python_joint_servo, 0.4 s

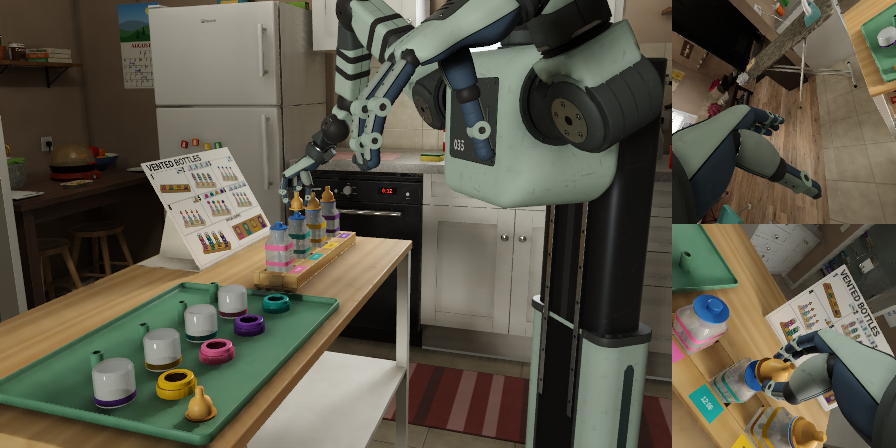R joints 153 41 -70 114 -40 7 -44, 288 -573 171, -1 0 -100, 92 -40 -1, 26, tips 13 19 104, 20 58 106, 6 57 105, -8 34 55. L joints 153 -8 -77 119 -69 -18 -21, 387 408 395, 0 0 -100, -100 0 0, 81, tips 13 10 103, 18 -89 104, 3 -90 105, -11 -90 102. Torso joints 792. Base. Camera 571 820 442, -26 -94 -23, -96 27 -1
right.servo_j([2.664, 0.709, -1.226, 1.992, -0.706, 0.129, -0.760])
right.gripper.move(0.026)
right.move_thumb(0.013, 0.019, 0.104)
right.move_index(0.020, 0.058, 0.106)
right.move_middle(0.006, 0.057, 0.105)
right.move_ring(-0.008, 0.034, 0.055)
left.servo_j([2.667, -0.133, -1.337, 2.074, -1.205, -0.310, -0.374])
left.gripper.move(0.081)
left.move_thumb(0.013, 0.010, 0.103)
left.move_index(0.018, -0.089, 0.104)
left.move_middle(0.003, -0.090, 0.105)
left.move_ring(-0.011, -0.090, 0.102)
torso.move(0.792)
base.move(0.000, 0.000, 0.000)

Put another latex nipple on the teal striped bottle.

right.servo_j([2.664, 0.706, -1.225, 2.001, -0.706, 0.134, -0.763])
right.gripper.move(0.023)
right.move_thumb(0.013, 0.021, 0.104)
right.move_index(0.020, 0.056, 0.105)
